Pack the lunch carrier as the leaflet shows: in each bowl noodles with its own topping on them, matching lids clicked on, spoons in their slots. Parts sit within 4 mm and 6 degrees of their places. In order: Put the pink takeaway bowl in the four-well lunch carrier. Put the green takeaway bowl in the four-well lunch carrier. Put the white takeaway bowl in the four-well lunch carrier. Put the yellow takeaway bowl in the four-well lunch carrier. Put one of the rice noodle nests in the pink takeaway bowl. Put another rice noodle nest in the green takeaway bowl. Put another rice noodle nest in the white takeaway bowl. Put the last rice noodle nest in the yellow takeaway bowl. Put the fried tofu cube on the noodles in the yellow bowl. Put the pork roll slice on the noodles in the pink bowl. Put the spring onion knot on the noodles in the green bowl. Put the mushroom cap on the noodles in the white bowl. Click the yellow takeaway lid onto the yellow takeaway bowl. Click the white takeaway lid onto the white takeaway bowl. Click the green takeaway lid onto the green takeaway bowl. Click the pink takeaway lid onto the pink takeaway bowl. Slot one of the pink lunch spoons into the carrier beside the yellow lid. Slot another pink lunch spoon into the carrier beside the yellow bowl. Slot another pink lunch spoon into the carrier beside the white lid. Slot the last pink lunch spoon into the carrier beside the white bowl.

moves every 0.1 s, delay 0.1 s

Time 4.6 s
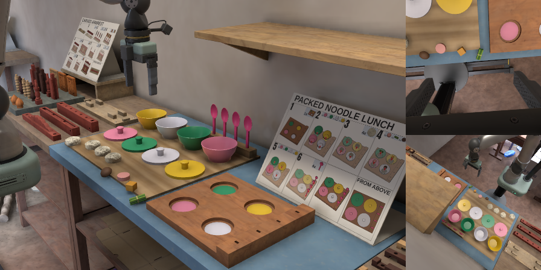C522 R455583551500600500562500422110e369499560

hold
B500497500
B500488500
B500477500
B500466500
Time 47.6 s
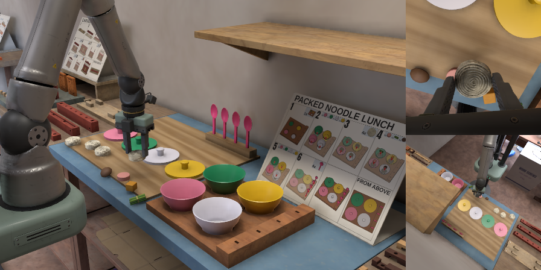C522 R450641570500600500585500448052e422507529

R532494460500512500500
R532494460500512500500
R533494460500512500500
R533495459499511500500
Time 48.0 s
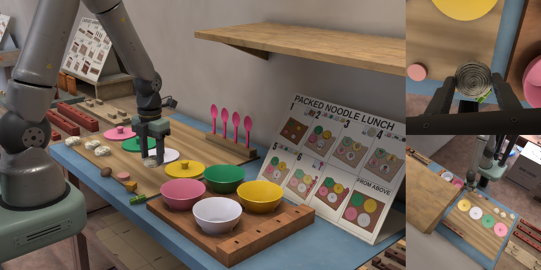C522 R464638552500600501574501433052e425505520

R532497459499511500500
R532499460500511499500
R531504462500509499500
R528510466500506500500
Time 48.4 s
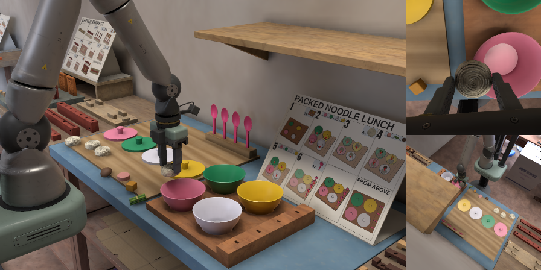C522 R476638536501600501565500424052e430505513

R519516476
R510517487
R504511495499501499500
hold
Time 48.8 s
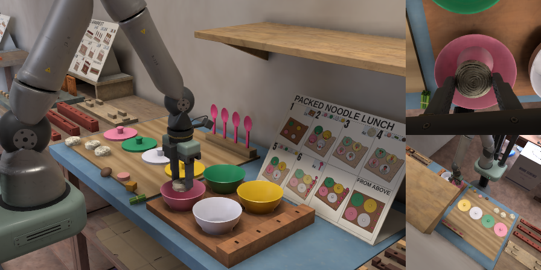C522 R482644529501600500562500422052e438508513

R499500501500500500500
hold
R500502500
R500512499
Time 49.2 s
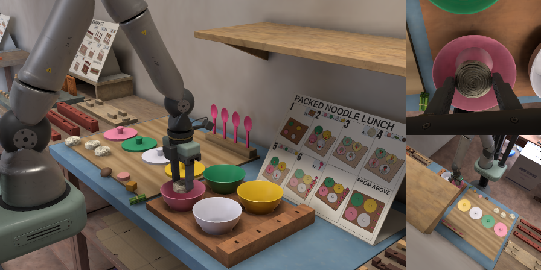C522 R482645529501600500562500422052e438509513

R500523499
R500526500
R499523500
R500514500
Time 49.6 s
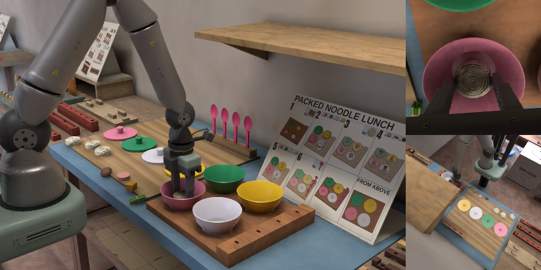C522 R482655529500600500562500422052e446514516

R500506500500500500510
R500501500500500500505
hold
R500500500
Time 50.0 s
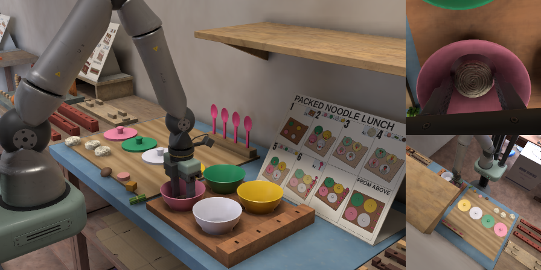C522 R482657529501600500562500422057e448515516

hold
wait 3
R500489500
R499478501
R493469508500501500500
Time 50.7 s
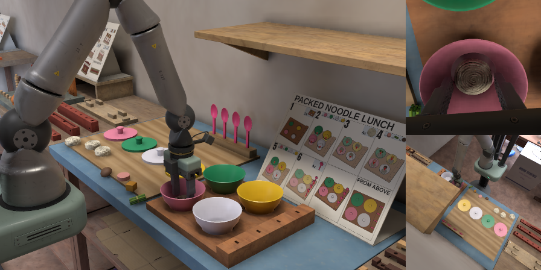C522 R482652529501600500562500422057e444512515

R487467518500502501513
R478474528500504500500
R472484535500506500500
R469492540500507500500
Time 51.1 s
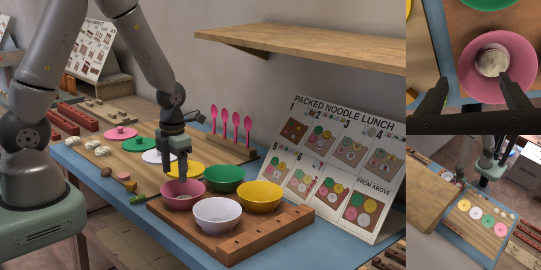C522 R471640543501600500556500417070e430506517

R468497540500509501500
R467499540500510501500
R467500540500510500500
R468501541500510500500
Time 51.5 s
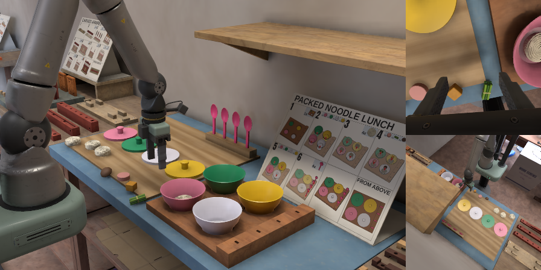C522 R459639558501600500545500411070e422505525

R468502541500510500500
R468502540500510500500
R468502540501510500500
R468503540501510501500
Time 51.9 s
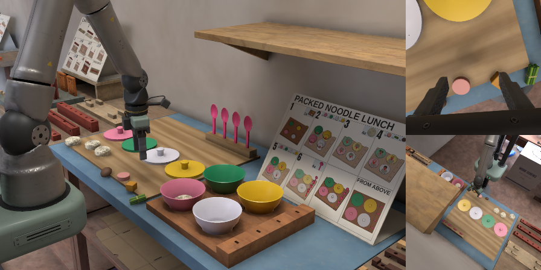C522 R444640577501600500531500405070e416507534

R467502541500510501500
R467502541500509500500
R468502540501509500500
R468502540501510500500
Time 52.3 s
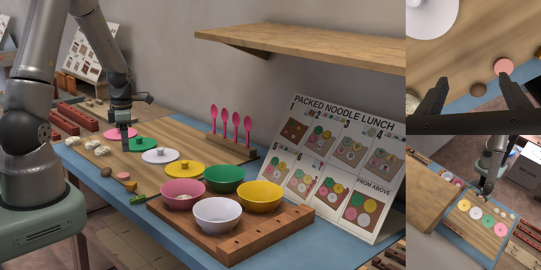C522 R430641595500600500516500401070e408511544

R468503541500510500500
R468505540500509500500
R469507540500508500500
R470510538501506500500
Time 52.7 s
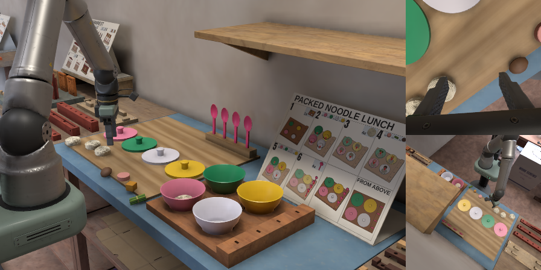C522 R416643613501600499502499400070e400517555

R473514534501504501500
R480515525
R488514516500501500500
R494509507
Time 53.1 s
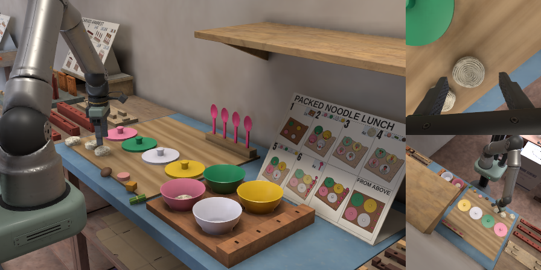C522 R407650624500600499497499400070e396525564

hold
hold
hold
hold
hold
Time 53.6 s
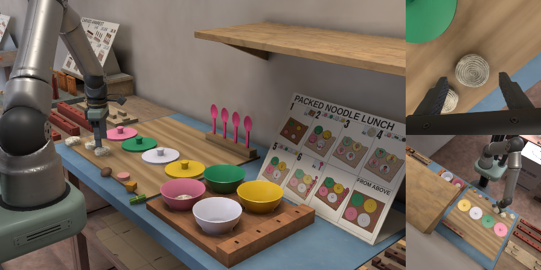C522 R406650625500600500497500400070e395525564

hold
R501499500
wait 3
R499509500
R499517500
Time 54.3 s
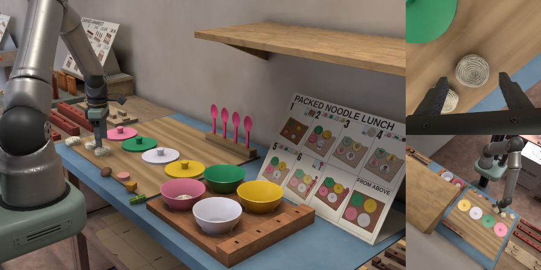C522 R406650625500600500497500400070e395526565

R500519501
R500515501
R500509500501500500500
hold
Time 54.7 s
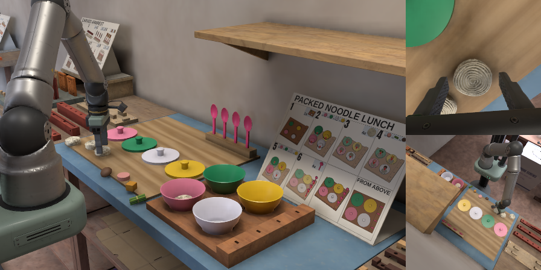C522 R406658625500600500497500400070e396530568

hold
R499500500500500500478
hold
R500500500
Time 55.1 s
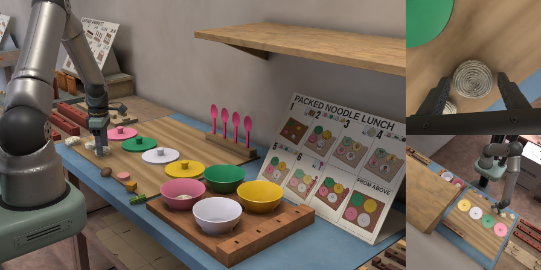C522 R406658625500600500497500400054e396530568

hold
hold
hold
R502490499
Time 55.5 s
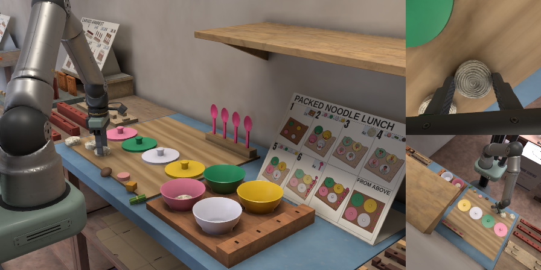C522 R406658625500600500497500400052e396530568

R505479497
R517475488500499500500
R529477480500497500500
R538482474500495500500
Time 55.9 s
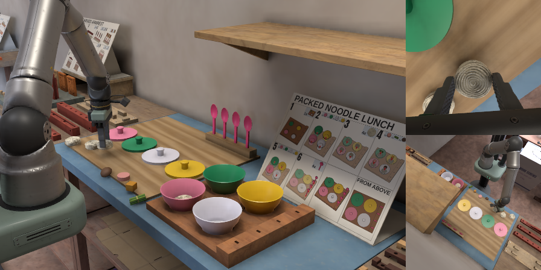C522 R413649620500600501500501400052e399522561

R541488472499494500500
R543492471499492500500
R543493470500491500500
R543493470500490500500
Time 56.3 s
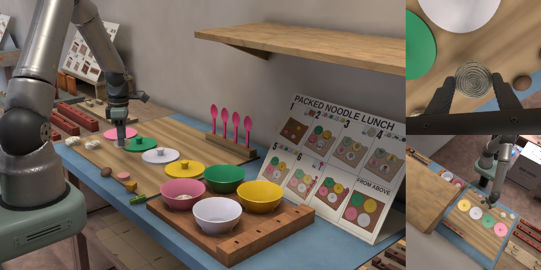C522 R432644607500600501511501401052e410516552

R543494470499490500500
R543495471499490500500
R543494471500490500500
R543494470500491500500
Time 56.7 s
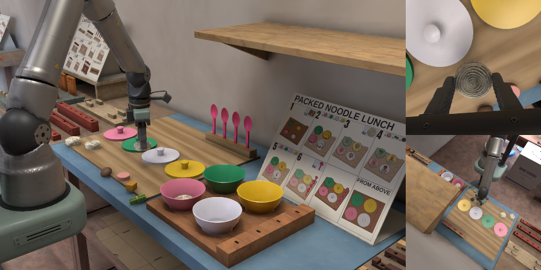C522 R451641594500600500527500404052e420514544

R543495470500491500500
R543495471500490499500
R544495471500490499500
R544495470500491500500
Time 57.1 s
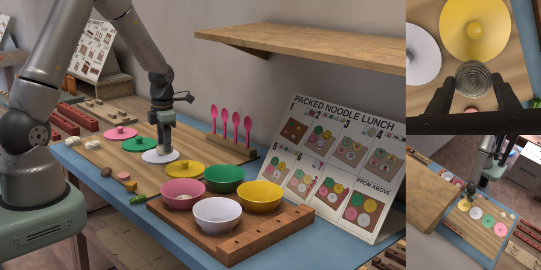C522 R473639579500600501543500410052e430513536

R543495470500491500500
R542495471500490500500
R543496471500490499500
R544498470500491500500
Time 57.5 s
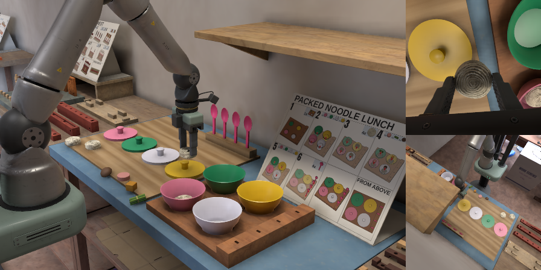C522 R492637565500600501556501417052e439514529

R543500470500493500500
R541506472500495499500
R537512475500496499500e526514488
R526516483
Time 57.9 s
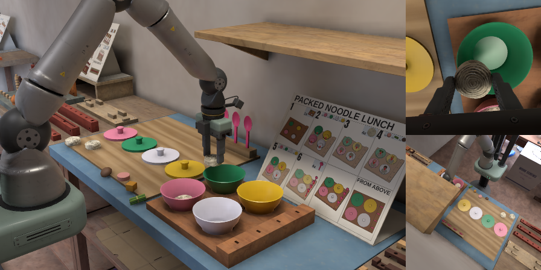C522 R507640555500600501562501421052e450519523

R514517490500499500500
R505510497
hold
hold
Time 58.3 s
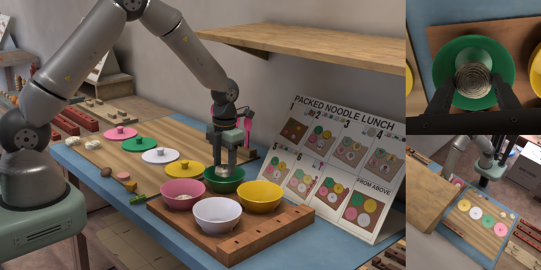C522 R511644552500600501562501422052e454522522

R499500501
hold
hold
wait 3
R500513500
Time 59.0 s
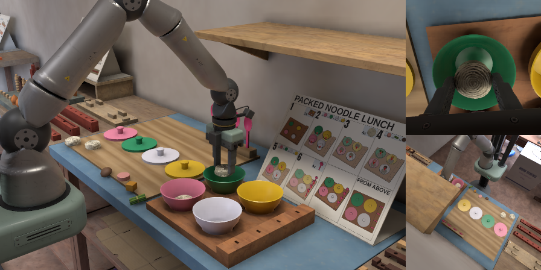C522 R511644552500600501562501422052e454522522

R500525500
R500528500
R500524500
R500515500
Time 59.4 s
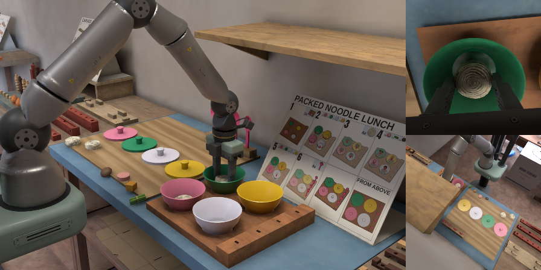C522 R511655552500600500562501422052e459528525

R500505500500500500510
R500500499500500500505
hold
R500500500
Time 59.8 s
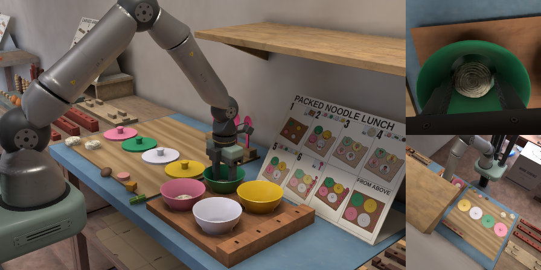C522 R511657552500600501562501422057e460529525

hold
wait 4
R500488500
R498475502
R488467508
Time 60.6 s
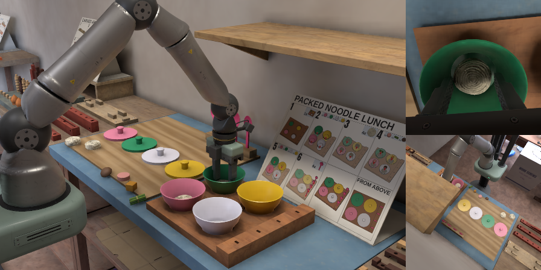C522 R511651552500600501562501422057e457525524

R478466516500500500513
R467474524
R459485530
R456493532
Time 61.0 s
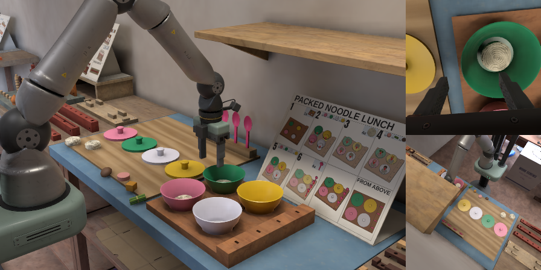C522 R497640562500600501562500422070e445517526

R455497532
R454500533
R454501533
R455501533
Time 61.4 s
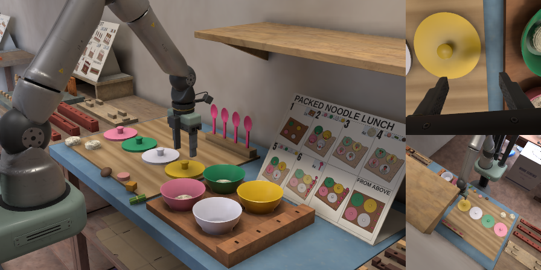C522 R474640579500600501562500422070e435514533

R455501533
R455501533
R455501533
R456502534
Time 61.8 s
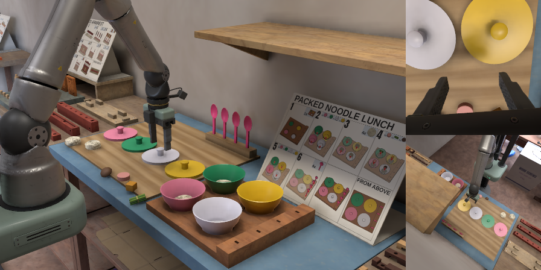C522 R457640592500600501562500422070e426513540

R455502534499500500500
R455502533
R456502533
R456502534
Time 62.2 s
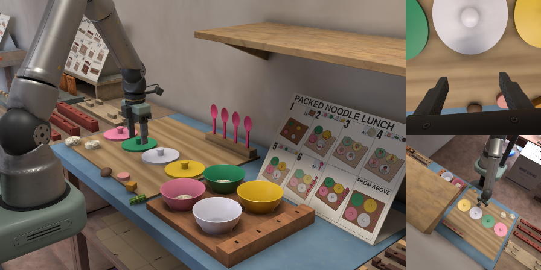C522 R437641607500600500562499422070e417516549

R455502534
R456502534
R456503534
R456504534
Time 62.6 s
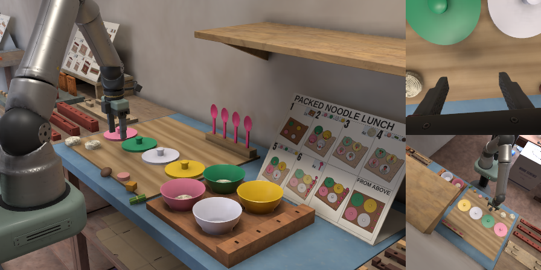C522 R417642622500600500562499422070e408521558

R456506533
R458510532
R461514530
R471516522
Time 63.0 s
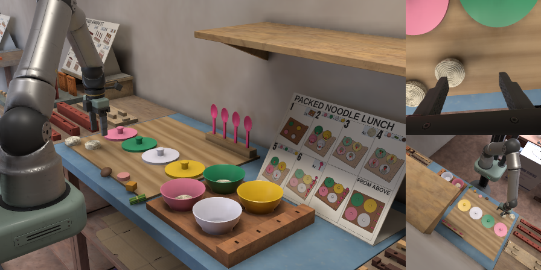C522 R399646636500600499562499422070e399529567

R482515514
R492509506
hold
R500500500
